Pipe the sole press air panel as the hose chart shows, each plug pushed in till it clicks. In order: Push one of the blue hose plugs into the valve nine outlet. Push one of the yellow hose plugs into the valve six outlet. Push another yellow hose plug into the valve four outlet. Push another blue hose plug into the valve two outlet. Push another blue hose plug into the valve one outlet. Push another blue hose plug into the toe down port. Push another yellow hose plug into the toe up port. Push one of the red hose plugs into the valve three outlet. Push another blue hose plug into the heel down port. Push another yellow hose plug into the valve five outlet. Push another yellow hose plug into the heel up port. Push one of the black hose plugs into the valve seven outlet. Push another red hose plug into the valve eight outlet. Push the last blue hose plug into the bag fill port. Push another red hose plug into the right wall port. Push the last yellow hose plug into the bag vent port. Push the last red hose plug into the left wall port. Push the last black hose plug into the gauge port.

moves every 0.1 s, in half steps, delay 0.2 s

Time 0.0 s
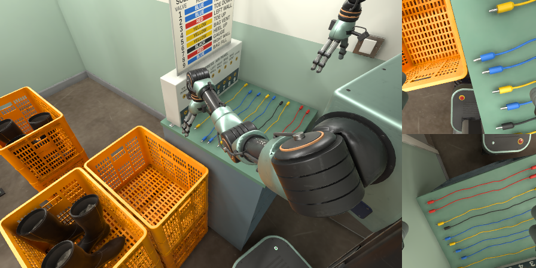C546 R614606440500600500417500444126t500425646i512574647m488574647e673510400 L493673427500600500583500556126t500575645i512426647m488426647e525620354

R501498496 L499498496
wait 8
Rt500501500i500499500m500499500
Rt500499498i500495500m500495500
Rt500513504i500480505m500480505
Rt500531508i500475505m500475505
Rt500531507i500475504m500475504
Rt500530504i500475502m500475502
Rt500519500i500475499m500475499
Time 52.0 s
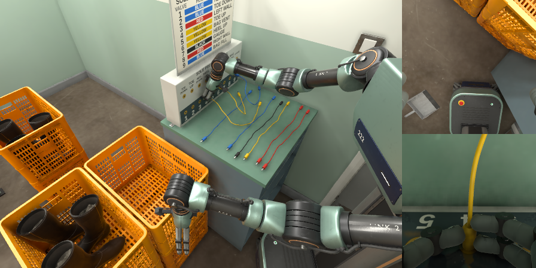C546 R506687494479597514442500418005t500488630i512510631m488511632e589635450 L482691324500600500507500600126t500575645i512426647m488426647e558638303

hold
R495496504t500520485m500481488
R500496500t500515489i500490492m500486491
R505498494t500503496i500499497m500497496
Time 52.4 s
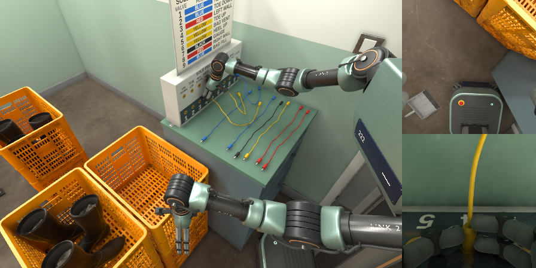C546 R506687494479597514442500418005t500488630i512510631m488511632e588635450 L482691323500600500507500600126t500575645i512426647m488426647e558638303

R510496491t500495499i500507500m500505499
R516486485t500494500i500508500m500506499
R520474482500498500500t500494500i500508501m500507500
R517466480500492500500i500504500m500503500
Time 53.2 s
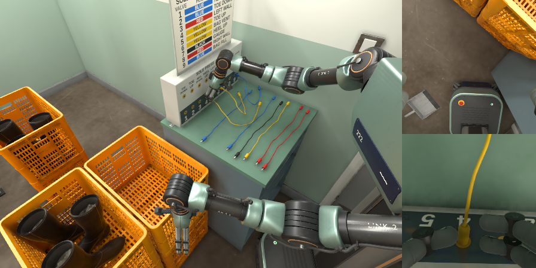C546 R509682489477596513449499414019t500481629i512518630m488517630e596635454 L481691324500600500507500600126t500575645i512426647m488426647e558639303

R494478400497436503500
R489492397497434503500
R483502399496436501500
R480512404496438501500
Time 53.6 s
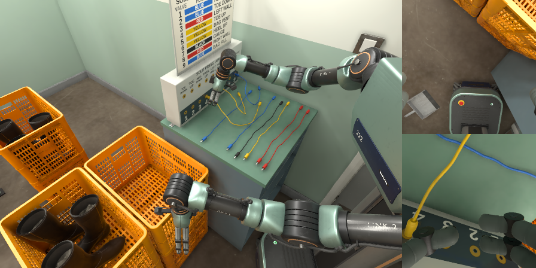C546 R508676470472596500490497401018t500482629i512517630m488517630e601636455 L481691324500600500507500600126t500575645i512426647m488426647e558638303

R478520404496436501500
R480532408496434499500
R479542414496436499500
R479552427496438499500
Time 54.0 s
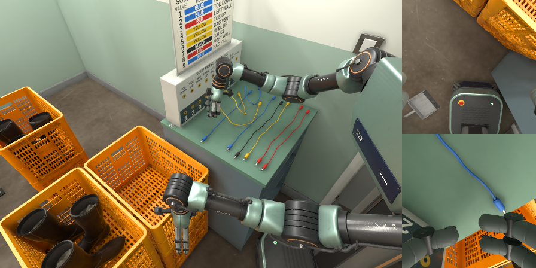C546 R504680451475596486534495406018t500482629i512517630m488517630e596643447 L481691324500600500507500600126t500575645i512426647m488426647e558638303

R481560441498440499500
R488556460498452499500
R496540478500468500500
R500518494501486502500
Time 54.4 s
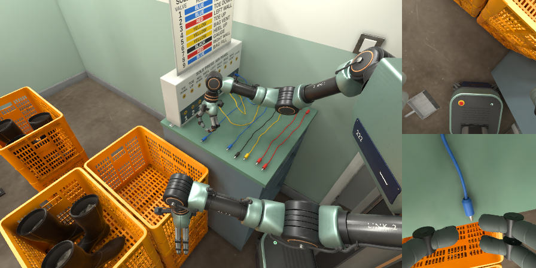C546 R500691437486595474570491430018t500482629i512517630m488517630e586647435 L481691324500600500507500600126t500575645i512426647m488426647e558638303

hold
R504498499500500500500
hold
R502500499
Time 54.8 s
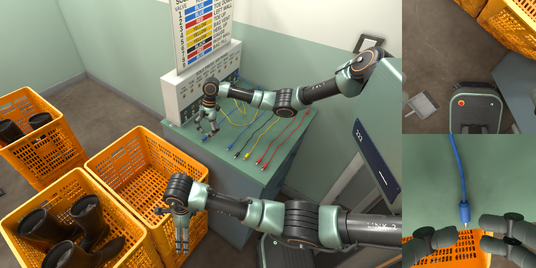C546 R499695435488595472577491437018t500482629i512517630m488517630e584648432 L481691324500600500507500600126t500575645i512426647m488426647e558639303

R502514499
R504528501
R506536498
R504532499
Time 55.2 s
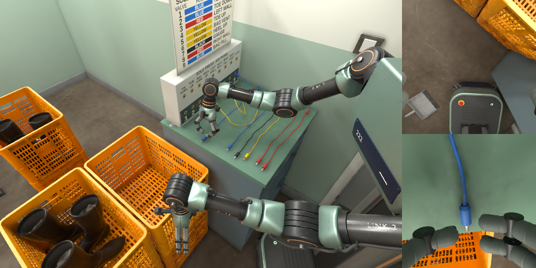C546 R499697435488595472577491437018t500482629i512517630m488517630e584648432 L481691324500600500507500600126t500575645i512426647m488426647e558638303

R501524498
R501516498
R501508498
hold
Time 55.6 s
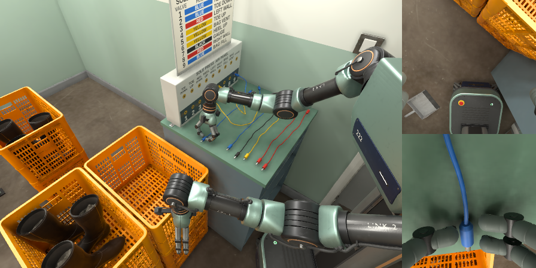C546 R500704435488595472577491437018t500482629i512517630m488517630e584649430 L481691324500600500507500600126t500575645i512426647m488426647e558638303

hold
hold
Rt500504500i500497501m500496500
Rt500505500i500496501m500495500
hold
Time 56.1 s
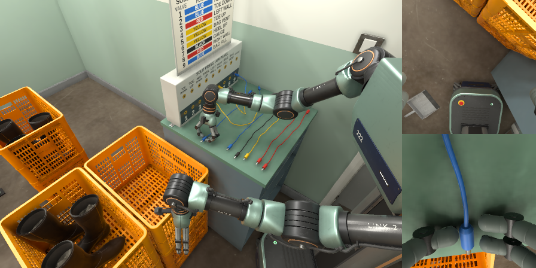C546 R500705435488595472577491437018t500482629i512517630m488517630e584649430 L481691324500600500507500600126t500575645i512426647m488426647e558638303

Rt500503500i500496501m500495500
Rt500503500i500496501m500495500
Rt500498500i500496501m500501500
Ri500499501m500501500
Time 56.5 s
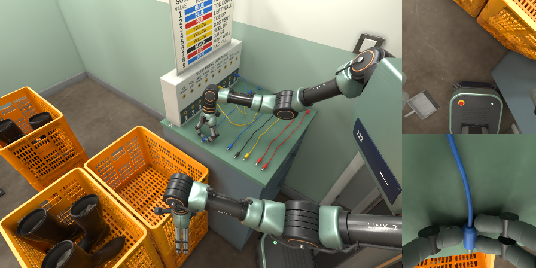C546 R500705435488595472577491437009t500486630i512512630m488512631e584649430 L481691324500600500507500600126t500575645i512426647m488426647e558638303

Rt500506496i500496498m500494497
Rt500515491i500491495m500488494
Rt500519487i500486491m500484490
R502498501t500519487i500486492m500484490
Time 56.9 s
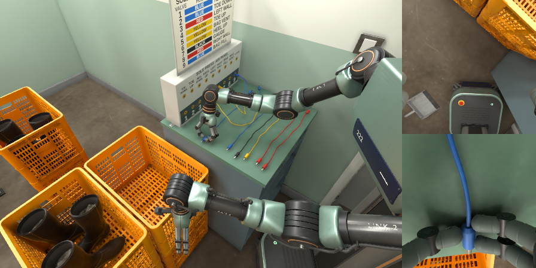C546 R500705435488595472577491437007t500486629i512510629m488511630e584649430 L481691324500600500507500600126t500575645i512426647m488426647e558638303

R504486501m500483490
R504474501i500486492
R503470497501502502500t500516489i500488493m500485492
R500472487500508500500t500514491i500489494m500486493
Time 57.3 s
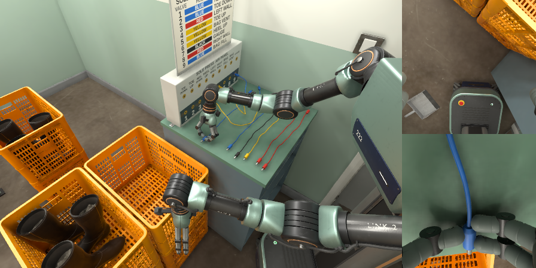C546 R500703436488595472577491437006t500488629i512510630m488512631e584649430 L481691324500600500507500600126t500575645i512426647m488426647e558638303

R490466453500518500500
R478456417500526500500
R469456392502530501500
R464460383502530501500
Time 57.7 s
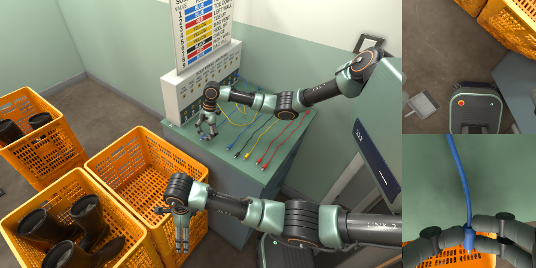C546 R498697430485595474571491430006t500487629i512510630m488512631e585650430 L481691324500600500507500600126t500575645i512426647m488426647e558638303

R461464380501532502500
R461464380500536500500
R461464386502544499500
R462466399502552501500
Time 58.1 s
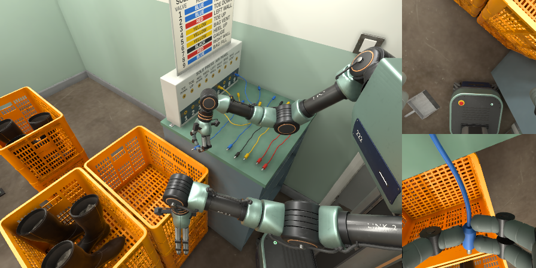C546 R490690407479595478553493416006t500487629i512510630m488512631e580654414 L481691324500600500507500600126t500575645i512426647m488426647e558638303

R470472434502556501500
R483478478502556501500
R500486537502556501500
R513492582502556501500
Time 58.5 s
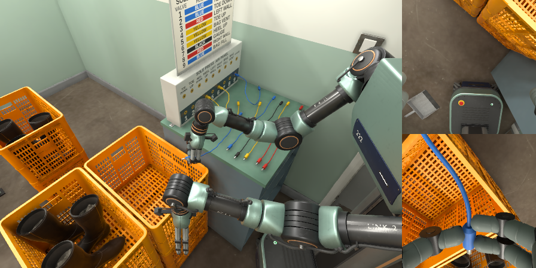C546 R483684390473596489520494402006t500487629i512510630m488512631e575653394 L481691323500600500507500600126t500575645i512426647m488426647e558638303

R523498614504552499500
R525500622504542499500
R526502626504536499500
R528504625502532499500
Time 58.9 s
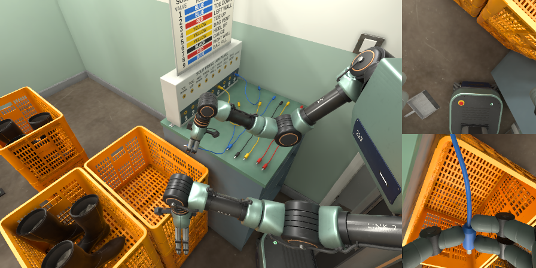C546 R485683407471596502482496402006t500487629i512510630m488512631e576654398 L481691324500600500507500600126t500575645i512426647m488426647e558638303

R528506625502528499500
R527506623502526499500
R527506621502526499500
R525508622504526499500
